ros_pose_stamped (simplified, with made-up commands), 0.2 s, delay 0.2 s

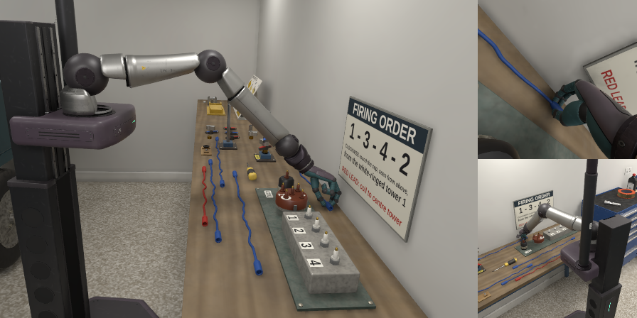R 787 118 815, 16 -27 -95, 97 19 11, 11, tips 14 43 123, 23 69 125, 7 68 125, -9 40 59, -21 39 54. Base. Camera 525 -989 1329, -3 95 -32, 100 5 5
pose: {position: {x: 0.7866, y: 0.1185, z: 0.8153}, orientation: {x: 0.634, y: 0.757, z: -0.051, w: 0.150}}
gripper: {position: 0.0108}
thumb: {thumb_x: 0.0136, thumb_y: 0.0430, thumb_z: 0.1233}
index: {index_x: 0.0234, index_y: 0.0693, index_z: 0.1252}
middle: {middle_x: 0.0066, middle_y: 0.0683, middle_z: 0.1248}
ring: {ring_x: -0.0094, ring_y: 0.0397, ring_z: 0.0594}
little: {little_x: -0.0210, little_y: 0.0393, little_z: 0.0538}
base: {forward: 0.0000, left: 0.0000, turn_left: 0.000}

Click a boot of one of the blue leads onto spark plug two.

pose: {position: {x: 0.7871, y: 0.1182, z: 0.8349}, orientation: {x: 0.637, y: 0.757, z: -0.032, w: 0.141}}
gripper: {position: 0.0000}
thumb: {thumb_x: 0.0185, thumb_y: 0.0699, thumb_z: 0.1097}
index: {index_x: 0.0216, index_y: 0.0551, index_z: 0.1212}
middle: {middle_x: 0.0060, middle_y: 0.0548, middle_z: 0.1199}
ring: {ring_x: -0.0104, ring_y: 0.0415, ring_z: 0.0567}
little: {little_x: -0.0210, little_y: 0.0403, little_z: 0.0523}
base: {forward: -0.0001, left: 0.0001, turn_left: 0.000}
